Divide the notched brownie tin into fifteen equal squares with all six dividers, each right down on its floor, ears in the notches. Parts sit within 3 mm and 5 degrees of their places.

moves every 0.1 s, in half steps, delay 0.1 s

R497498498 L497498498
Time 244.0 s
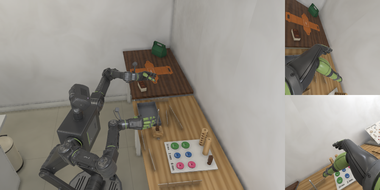C538 R508757520565527571575464445096t515488623i521606624m504606625r487607622l472604602e456755424 L526746616596525485491475404096t515512623i521394624m504394625r487393622l472396602e432762648

B500502502
B499507506
B498514512
B497522519
B495529525
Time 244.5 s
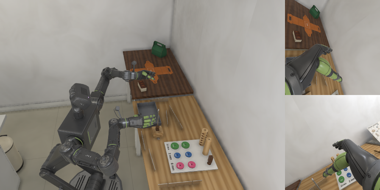C538 R509757528563527573577464447096t515488623i521606624m504606625r487607622l472604602e459754432 L523746625596525488494475403096t515512623i521394624m504394625r487393622l472396602e428762655

B494536530
B493541535
B492546540
B491550543
B490554546
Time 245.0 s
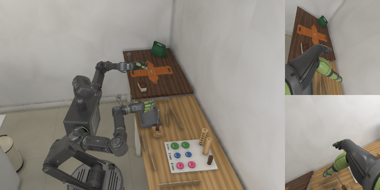C538 R506757568552528581584464458096t515488623i521606624m504606625r487607622l472604602e471754465 L507746666597525501508475403096t515512623i521394624m504394625r487393622l472396602e409762682

B490557549
B489559552
L498496499 B489560553
B488561553
B489560552
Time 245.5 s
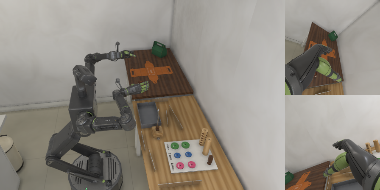C538 R494757622535528589590464476096t515488623i521606624m504606625r487607622l472604602e479754514 L476747719595525520526475407096t515512623i521394624m504394625r487393622l472396602e377762715

B489559551
B490557549
B490554547
R499498497 B491550543
B492546539
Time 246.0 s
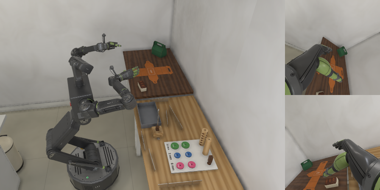C538 R473757670518528594593464492096t515488623i521606624m504606625r487607622l472604602e478754560 L437747761590525537543475413096t515512623i521394624m504394625r487393622l472396602e341761739

B493541535
B494534530
B496528525
B497521519
B498514512
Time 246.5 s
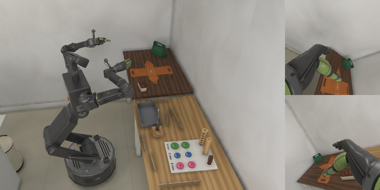C538 R457757696508528596593464502096t515488623i521606624m504606625r487607622l472604602e474755586 L411746782585525546552475418096t515512623i521394624m504394625r487393622l472396602e318761750

B499507506
hold
hold
L499498497
hold
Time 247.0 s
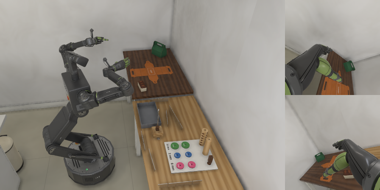C538 R456757697507527596593464503096t515488623i521606624m504606625r487607622l472604602e473755589 L409746783585525547553475419096t515512623i521394624m504394625r487393622l472396602e316761751

hold
hold
hold
hold
hold
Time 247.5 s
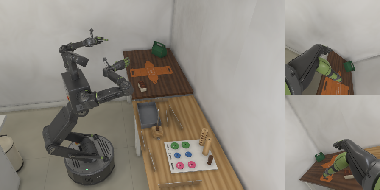C538 R455757698507528596593464503096t515488623i521606624m504606625r487607622l472604602e473754590 L409746784585525547553475419096t515512623i521394624m504394625r487393622l472396602e316762751

Rr500498500
R498498499i501500500m501500500r500475500l501490505
Ri502500500m502500500r501445484l504460505
Ri502500500r502442458l507438483
Rr502464448l506450456
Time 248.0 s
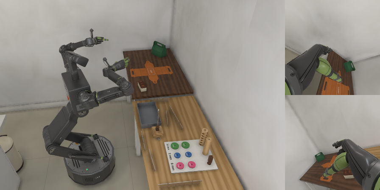C538 R455757698507528596593464503096t515488623i523605624m506606625r488551603l476560605e473754590 L409747784585525547553475419096t515512623i521394624m504394625r487393622l472396602e316762751

Rr501489467l503478457
Rr501499489l500499478
Rr501500498l500500494
Rr500500498l501500498
R499500497r500500496l500500496
R497504501498498503500r500500498l500501497
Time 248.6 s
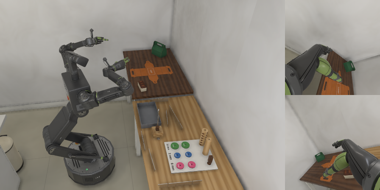C538 R455757698507528596593464503096t515488623i523606624m506606625r490540569l479538562e473754590 L409746784585525547553475419096t515512623i521394624m504394625r487393622l472396602e316762751

R495510504494496508500r500500498
R493516507494494513500
R491522511493492514500
R488526514491488518500
R483530515489486524500
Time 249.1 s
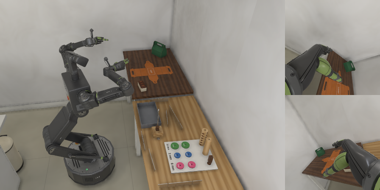C538 R453763701497534594596476512096t515488623i523606624m506606625r490540566l479539560e474756591 L409746784585525547553475419096t515512623i521394624m504394625r487393622l472396602e316762751

R478532514488484528500
R470532516488482533500e506522509
R463530516488478535500e505526511
R456526516489476541500
R451520515492474545500
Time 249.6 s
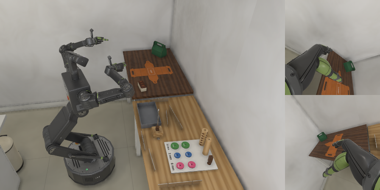C538 R443772706468539586595510530096t515488623i523606624m506606625r490540566l479539560e475762593 L409747784585525547553475419096t515512623i521394624m504394625r487393622l472396602e316762751

R445510514495472550500
R442498512498472554500
R443484510502472559500
R447466508507472562500
R453448505510474567500e503532507
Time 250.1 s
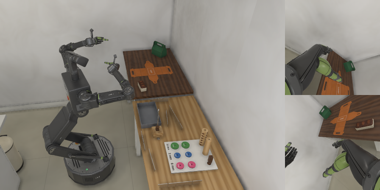C538 R426769709432513572566554552096t515488623i523606624m506606625r490540566l479539560e476771596 L409746784585525547553475419096t515512623i521394624m504394625r487393622l472396602e316762751

R464432503515476570500e501532510
R480416501520478574500e501538510 Le497502501
R501406498523482578500e502540508
R528398497525488582500e499542509 L499498497
R557396495525494584500e497542512
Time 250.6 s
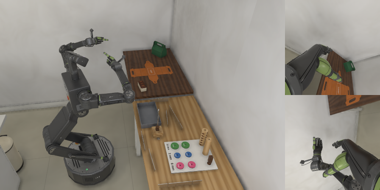C538 R424743709433450556508569571096t515488623i523606624m506606625r490540566l479539560e476781598 L409746784585525547553475419096t515512623i521394624m504394625r487393622l472396602e316762751

R583402491526498587500e496542509
R612414488525504589500e494546508
R636432488523510588500e494546506
R654458485520514588500
R667486484516518590500
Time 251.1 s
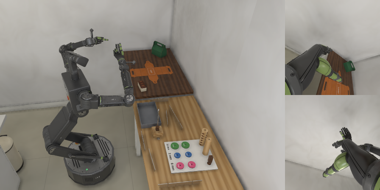C538 R459721707498409542465540585096t515488623i523606624m506606625r490540566l479539560e475792599 L409747784585525547553475419096t515512623i521394624m504394625r487393622l472396602e316762751

R673516483512518590500e490542508
R672546480508520589500e487548508
R662576481501520588500e487546506
R649598479498520585500e488538504
R634618476495518583500e488536504
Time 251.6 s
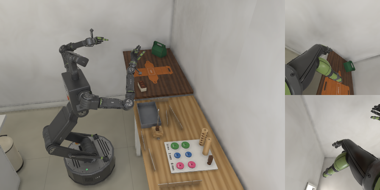C538 R508738703573439531464504593096t515488623i523606624m506606625r490540566l479539560e472803600 L409746784585525547553475419096t515512623i521394624m504394625r487393622l472396602e316762751

R617630473493516582500e487534501
R604640466490516580500e488530499
R588640458489516577500e491524499
R573638452489514574500e492522497
R556632449488512569500e493518496
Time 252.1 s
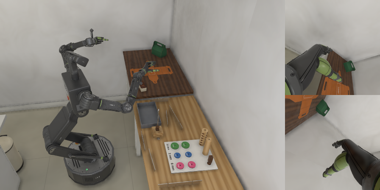C538 R537778694597508521479493598096t515488623i523606624m506606625r490540566l479539560e469811599 L409747784585525547553475419096t515512623i521394624m504394625r487393622l472396602e316762751

R540624447488510564500e494514494
R525610449490506561500e496510492
R510598453491502557500e497508493
R499584458494500549500e496510495
R492570466495500543500e496508495
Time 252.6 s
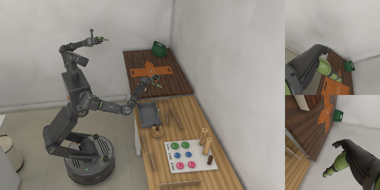C538 R542808682582556515487494599096t515488623i523606624m506606625r490540566l479539560e468814597 L409747784585525547553475419096t515512623i521394624m504394625r487393622l472396602e316762751

R487556472497498537500e498504496
R485544476499498531500e499504497
R487532479498498525500e498504499
R490522486498498518500
R494512491501498510500
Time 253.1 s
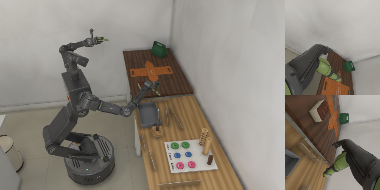C538 R538823676560579514486493599096t515488623i523606624m506606625r490540566l479539560e467816596 L409747784585525547553475419096t515512623i521394624m504394625r487393622l472396602e316762751

R496502495
hold
R499498497
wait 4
R498496496
hold
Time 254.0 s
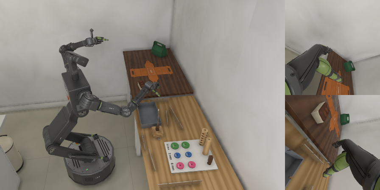C538 R538823675559579515486492599096t515488623i523606624m506606625r490540566l479539560e467816595 L409746784585525547553475419096t515512623i521394624m504394625r487393622l472396602e316762751

R499496494
hold
R499498497
R500502500t500506501i500491501m500493500
R506512502t500512501i500485501m500488500
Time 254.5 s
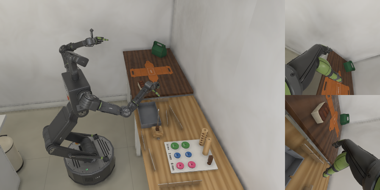C538 R538823675559579515486492599096t515489623i523603625m506604625r490540566l479539560e467816595 L409746784585525547553475419096t515512623i521394624m504394625r487393622l472396602e316762751

R514524504t500513501i500487500m500488500
R521540509t500513500i501489500m500488500
R525548512t500513500i501488500m500488500
R523542508t500513500i500488500m500488500
R514526504500500500500t500512500i500488500m500488500
